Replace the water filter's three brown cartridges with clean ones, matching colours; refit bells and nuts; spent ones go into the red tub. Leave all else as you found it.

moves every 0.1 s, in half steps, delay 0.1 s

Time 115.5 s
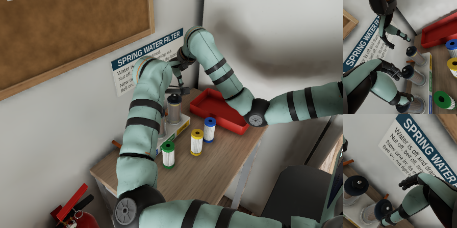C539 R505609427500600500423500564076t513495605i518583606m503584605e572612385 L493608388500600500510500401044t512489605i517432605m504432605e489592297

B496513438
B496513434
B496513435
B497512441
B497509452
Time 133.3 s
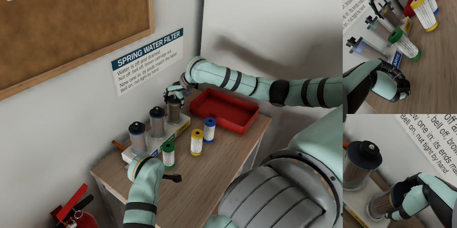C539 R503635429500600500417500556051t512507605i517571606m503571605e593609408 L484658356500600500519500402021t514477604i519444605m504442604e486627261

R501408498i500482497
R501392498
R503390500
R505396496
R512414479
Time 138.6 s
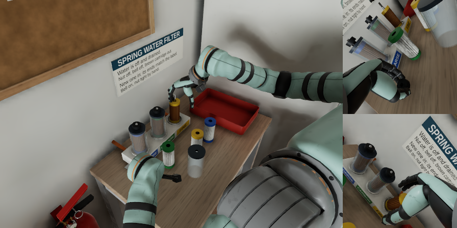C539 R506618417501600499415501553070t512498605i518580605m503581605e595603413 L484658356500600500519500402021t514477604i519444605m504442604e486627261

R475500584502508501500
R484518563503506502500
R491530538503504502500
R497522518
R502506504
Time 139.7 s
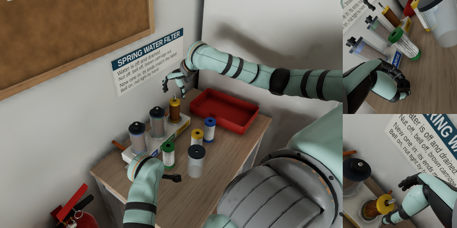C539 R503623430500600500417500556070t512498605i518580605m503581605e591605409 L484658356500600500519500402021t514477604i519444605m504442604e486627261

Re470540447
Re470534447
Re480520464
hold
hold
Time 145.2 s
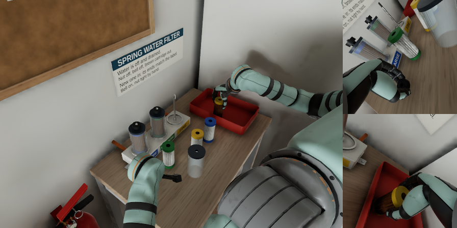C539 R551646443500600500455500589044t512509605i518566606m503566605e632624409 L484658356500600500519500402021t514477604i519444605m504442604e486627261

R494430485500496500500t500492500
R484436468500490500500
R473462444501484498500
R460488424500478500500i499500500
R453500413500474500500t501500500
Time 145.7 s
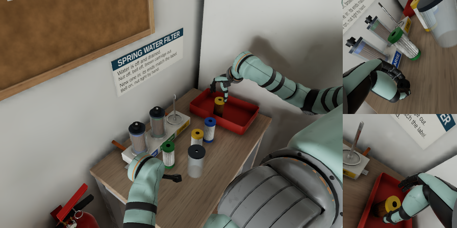C539 R546632434500600501447499585066t512500605i518579606m503578605e624623409 L484658356500600500519500402021t514477604i519444605m504442604e486627261

R451504406500472500500
R451504406498472499500
R451504406498470499500
R451504406499470502500e458502485
R453504411499472502500e459500484
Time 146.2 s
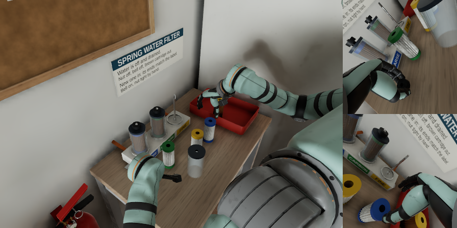C539 R531634409501600501426500567066t513500605i517579606m503578605e612625405 L484658356500600500519500402021t514477604i519444605m504442604e486628261

R460502424499476502500e462500483
R471500440499482502500
R486500466499490502500
hold
hold
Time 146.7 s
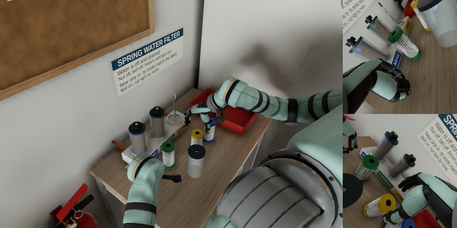C539 R523635394500600501416500554066t513500605i517579606m503578605e606625402 L484658356500600500519500402021t514477604i519444605m504442604e486628261

hold
hold
hold
R504526498t500504500i500496500m501495500
R505552496498500499500t500510500i500490500m501489500
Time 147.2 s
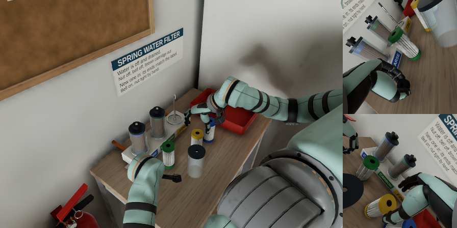C539 R523638394500600500416500554064t513501605i517578606m503577605e607626401 L484658356500600500519500402021t514477604i519444605m504442604e486627261

R506550499t500510500i500490500m500488500
R504538501t500510500i500490500m500488500
R503522500t500510500m500495500
R503510500t500503500i500495500m500496500
Rt500502499i500497499m500497499
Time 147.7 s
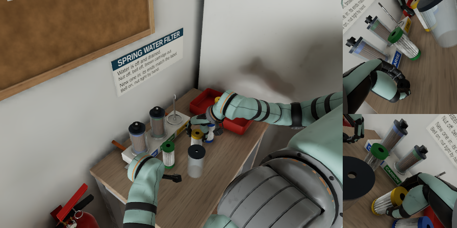C539 R523647394500600499416501554040t513512605i517565606m503564606e611628400 L484658356500600500519500402021t514477604i519444605m504442604e486628261

Rt501512498i500491498m500494498
Rt502523495i500486497m500491498
R503492500t502526494i500485497m500491498
R502468501t502528493i500483496m500489497
R497440508i499482496m501488497
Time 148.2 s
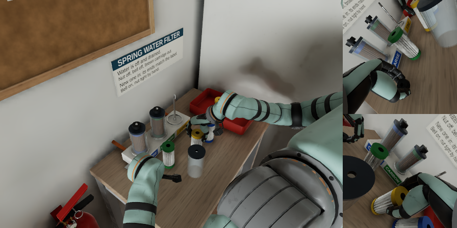C539 R523643394500600499416500554036t513514605i518563605m503562605e610628400 L484658356500600500519500402021t514477604i519444605m504442604e486628261

R487422523500502500500t501524494i499484496m501489497
R478414538t501518496i499489498m501492498
R473412548t500515497i500491498m500493498
R471414551t500514498i500492499m500494499
R471416554502502501500t500513498i500493499
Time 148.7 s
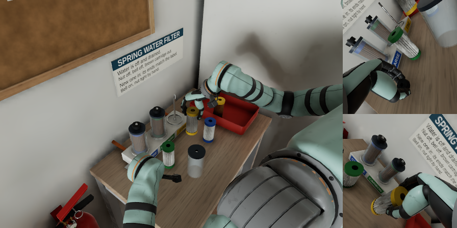C539 R517623405500600499416501555037t513512605i518562605m503561605e599616406 L484658356500600500519500402021t514477604i519444605m504442604e486628261

R470416555t500514498
R469418557i499492498
R469424557t501515497
R468444561502502501500t501517497i499490498m501493498
R468468561t501520496i500489498m501492497
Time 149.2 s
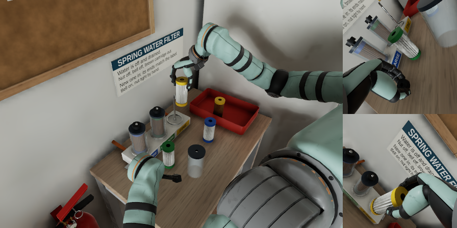C539 R507603421501600499417501556037t513513604i518562605m503561606e589599411 L484658356500600500519500402021t514477604i519444605m504442604e486628261

R474490550t501522495i500487497m501491497
R482504537t501523495m500491497
R493506519i499487497
hold
Rt501522495
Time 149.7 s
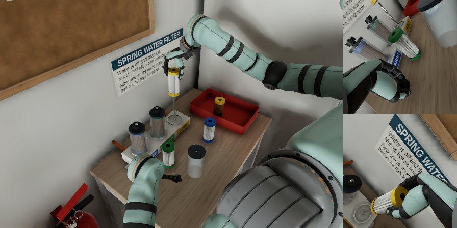C539 R502603429500600500417500556036t513513604i518562605m503561605e587594412 L484658356500600500519500402021t514477604i519444605m504442604e486628261

Rt501521496i499488498
hold
R503498500t501519497i500489498m501492498
R503498500501500498500t501518497i500490498m501493498
R503498500505500496500t501517497
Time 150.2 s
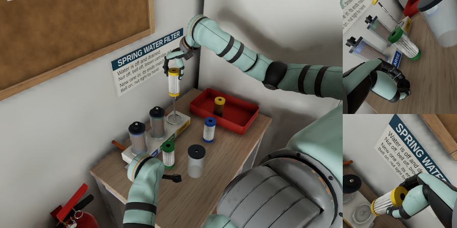C539 R502604430501600500417501556037t513513605i518562605m504561606e587594412 L484658356500600500519500402021t514477604i519444605m504442604e486628261

R503504500505500496500t501516497i499491498
R504516498
R504534498
R503556500t501518497
R503576500t501520496i500489498
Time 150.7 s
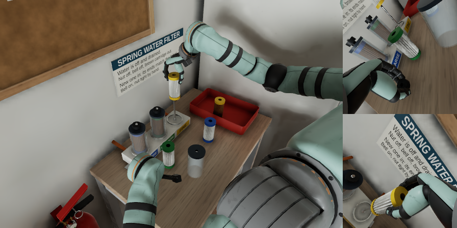C539 R502614430503600503417501556037t513512605i517562605m504561606e588599411 L484658356500600500519500402021t514477604i519444605m504442604e486628261

R503592500m500492498
R503590500
R506576499
R504556498
R504534498t501518497i499490498
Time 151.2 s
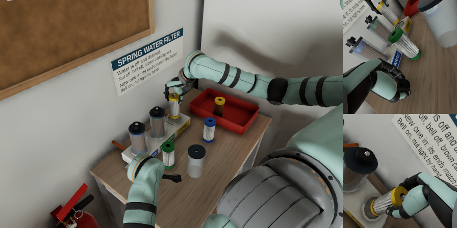C539 R502634430503600503417501556037t513513604i518562605m503561606e592609407 L484658356500600500519500402021t514477604i519444605m504442604e486628261

R503518500
R503512500t500517497m500493498
R503506500
hold
hold
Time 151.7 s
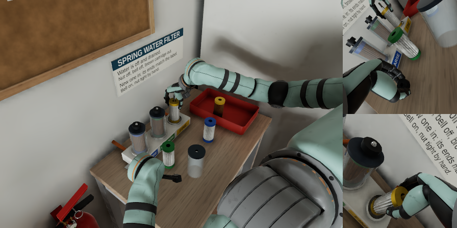C539 R502638430502600503417500556037t513513604i517562605m503561606e593610407 L484658356500600500519500402021t514477604i519444605m504442604e486627261

hold
R503500500500498500500t500509499i500495499m501496499
R503500500500496500500t500501500i500500501m500500501
R503500500500500500500t500499500i500501500m500501500
Rt500499500i500502500m500502500
R503500500500502500500t500498500i500502500m500502500
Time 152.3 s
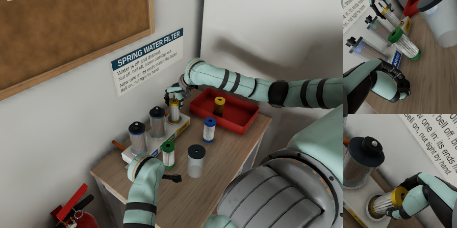C539 R502638430502600503417500556040t513510605i517563606m503562606e593610407 L484658356500600500519500402021t514477604i519444605m504442604e486628261

R503492500t500498500i500503500m500503500
R504468498499500502500t500493500i500508500m500510500
R505442496496500502500t500489500i500513500m500515500
R507432488496500502500t500486500i500516500m500517499
R512434474498498503500t500491500e497482510
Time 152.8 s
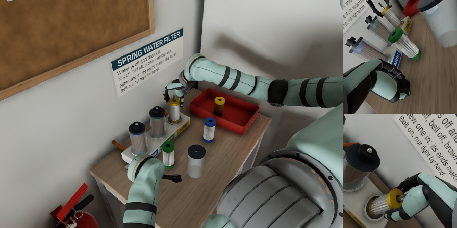C539 R503630429501600501417501556061t513502605i517575606m503575606e592608408 L484658356500600500519500402021t514477604i519444605m504442604e486627261

R519458449499496502500
R526484427500492500500
R529498414498492499500
R529504406498492499500e513522493
R531512405498492499500e517514501
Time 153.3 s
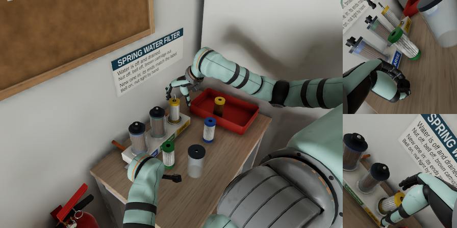C539 R508623411500600500414500552076t513495605i517583606m503583605e595612407 L484658356500600500519500402021t514477604i519444605m504442604e486627261

R533520404498490499500e513522493
R532522406498490499500
R532522406498492499500e505518486
R531522405498492499500e504506495
R530522409498490499500e500510490
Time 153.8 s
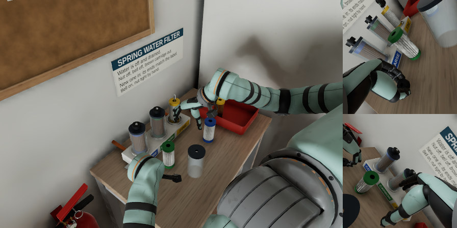C539 R516629386500600501411499545076t513495605i517583606m503583605e598617404 L484658356500600500519500402021t514477604i519444605m504442604e486627261

R527518422498492499500e494500498
R521514440498494499500e492492504
R512508469
hold
hold
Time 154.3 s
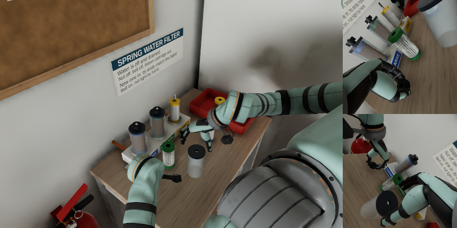C539 R520633371500600501408500540076t513495605i517583606m503583605e596617404 L484658356500600500519500402021t514477604i519444605m504442604e486628261

hold
R504528498t500505500i500496500m501494500
R502558497499502502500t500511500i500490500m501488500
R504554498t500511499i500490499m500488500
R504538498t500510499i500491499m500493500
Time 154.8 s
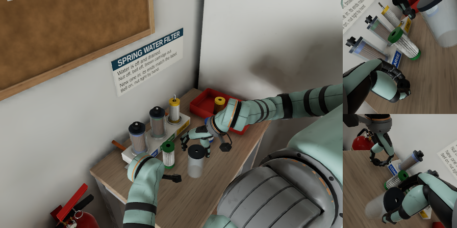C539 R520643370500600500409500541057t513504605i517574606m504573605e600621402 L484658356500600500519500402021t514477604i519444605m504442604e486628261

R503522500t500497500i500497500m500495500
R503510500t500502500m500499500
Rt500513500i500493500m500497500
Rt501524497i500486499m500494499
Rt501530495i500482497m500490498
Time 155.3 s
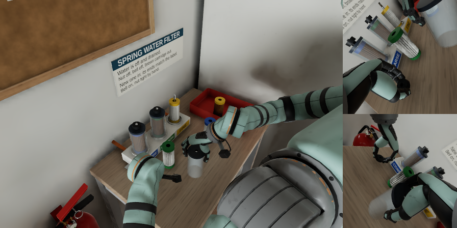C539 R520646370500600500409500541051t513507604i518570606m503571605e601622402 L484658356500600500519500402021t514477604i519444605m504442604e486628261

R502492501 Lt503478492m500508497
R501466506t502528495i499481497m500488498
R499436514
R491424538500504500500t502529494
R482422562500506500500
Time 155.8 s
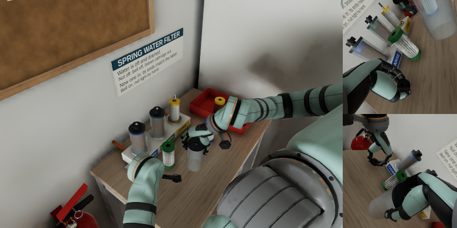C539 R519635375500600500409500542050t513507605i517570605m503570605e598618404 L484658356500600500519500402021t515477604i519444605m503443604e486628261

R478424574500506500500
R476428580500508500500
R476430583500508500500t502527495i500483497m501490498
R478430581502508501500t501525496i500484498
R479428580502508501500t501523496i500485498m501491498 Lt501478492
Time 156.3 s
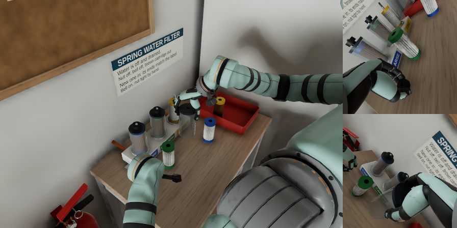C539 R511614399500600499413501548050t513507605i518570605m503571605e595604412 L484658356500600500519500402021t515477604i519444605m503443604e486628261

R478430581502508501500t501522497i499486499m501492499
R476434583502508501500i499487499
R477440586502508501500t501521498m500492499
R476464587502508501500t501523497i499486498
R476492583502508501500t502525496i499485498m500491498
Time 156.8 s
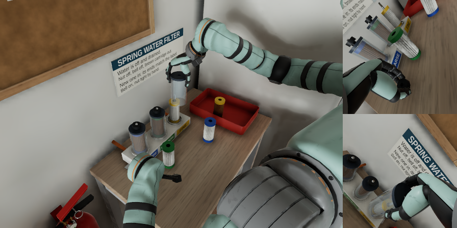C539 R504601423501600499416501555051t513507605i518570605m503571605e591590416 L484658356500600500519500402021t515477604i519444605m503443604e486628261

R485524559t502528495i499483497m500490498
R494544531502502501500t502529494i499482497m501489498
R500532510
hold
R504498498t502528495 Lt500478492
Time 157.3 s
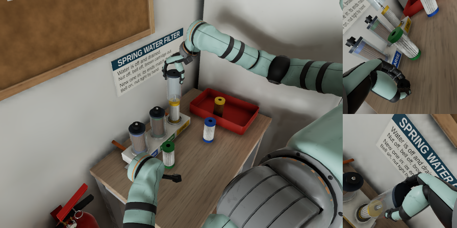C539 R502608429500600499417501556050t513507604i517570605m504570605e590592415 L484658356500600500519500402021t514477604i519444605m503443604e486628261

hold
Rt502525496i500485498m500491498
Rt501523496i500486498
Rt501522497m500492499
R506498499i499487499
hold
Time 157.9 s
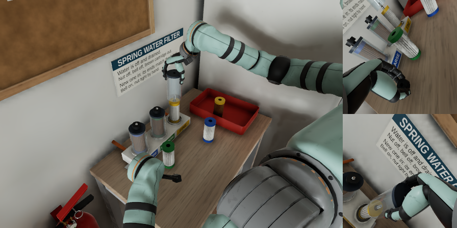C539 R502608429500600499417501556051t513507604i518570605m503570605e591592415 L484658356500600500519500402021t513477604i519444605m503442604e486627261

Rt501521498
Rt501523497i500485498m501491498
Rt502526496i500484498m501490498
R502500497502500501500t502529495i499482497m501489498
R502506494504500501500t502529494
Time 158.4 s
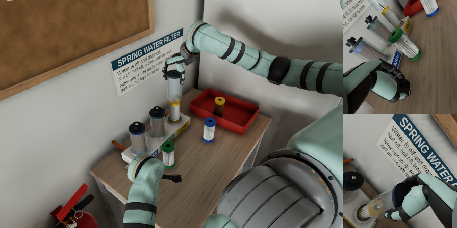C539 R503608429500600500417500556051t513507605i518570606m504570605e591592415 L484658356500600500519500402021t513477604i519444605m503442604e486627261

R502512494506500499500
R502520497
R503536500
R503556500t502527495i500483497m500490498
R503564500t501525496i500485498m500491498
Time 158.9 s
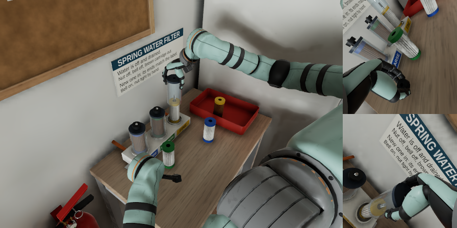C539 R502618429501600502417499556050t513507604i518570605m504570605e592598414 L484658356500600500519500402021t513477604i519444605m503442604e486627261

R504560498t501523496i499486498
R506542499t501522498i499487499m500492499
R503524500t501520498i499488499
R503510500m501493499
Rt501523496i500486498m501492498
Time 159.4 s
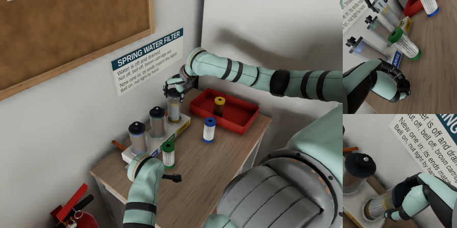C539 R502629429501600502417499556051t513507605i517570605m503570605e594603412 L484658356500600500519500402021t513477604i519444605m503442604e486627261

Rt501528495i500483497m501490498
Rt502529495i499482497m500489498
hold
hold
R503498500
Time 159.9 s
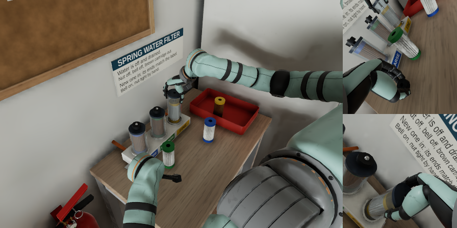C539 R502629429500600502417499556050t513507605i517569605m503570605e594603412 L484658356500600500519500402021t513477604i519444605m503442604e486627261

R503502500498500499500
R503514500
R503522500
R503522500
R504518498500498500500
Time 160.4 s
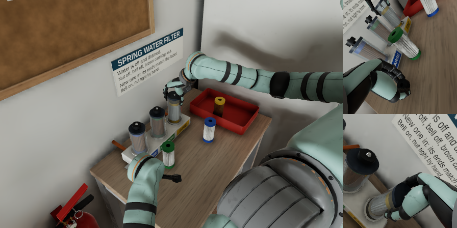C539 R502634429501600502417500556050t513507605i517569605m503570605e594605412 L484658356500600500519500402021t513477604i519444605m503442604e486628261

R502508497500486500500
R501500498500472500500
R503496500500464500500t501530494m501490498
R506496502500468500500
R506496502499496502500
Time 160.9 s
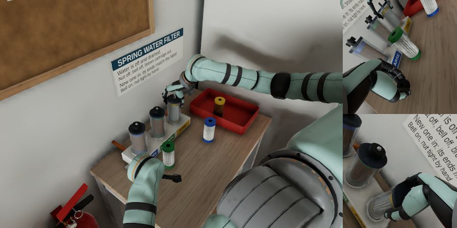C539 R502635429501600502407501537050t513507605i517569605m503570605e596604413 L484658356500600500519500402021t513477604i519444605m503442604e486627261

R503496500499522502500t501529494
R501502498500534500500t501527495i500483498
R501506498502534501500
R503502500502522501500t500525496i500485498m501491498
Rt500524496i499486498
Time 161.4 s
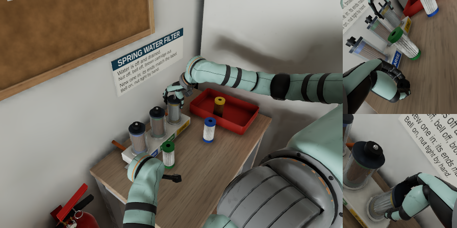C539 R502636429501600502417500555050t513507604i518569605m503570605e595606411 L484658356500600500519500402021t513477604i519444605m503442604e486627261

Rt501523497m500492499
Rt501522497
R503500500t501517498i499490499m500494499
R503500500500498500500t500506500i500497500m500498500
R503500500500496500500t500499500i500501500m501500500 L502492501
R503500500500498500500t500499500i500501500m501501500 L504466508
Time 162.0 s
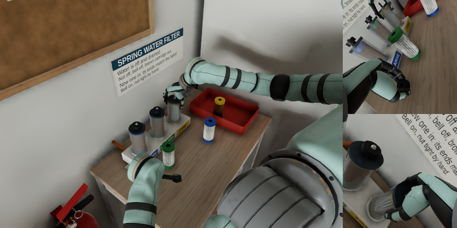C539 R502637429501600502417500555054t513505604i518571605m504572605e595606411 L484656356500600500519500402021t513477604i519444605m503442604e486627261

R503500500500502500500t500499500i500502500m500502500 L508438516500498500500
Rt500498500i500502500m500503500 L509414525500494500500
Rt500494500i500505500m500506500 L510402530500494500500
Rt500490500i500510500m500510500 L513406545500492500500e452468582
R504490498i500510500m500509500 L516414561500488500500e458470604
